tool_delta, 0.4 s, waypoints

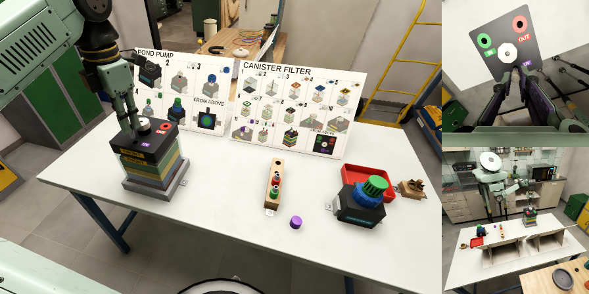R -222 298 399, -1 100 0, 77 0 -64, 16. Base. Head 0 44. Camera 558, 0 69 73, 100 0 0

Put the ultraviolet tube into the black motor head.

R501501504500500500485
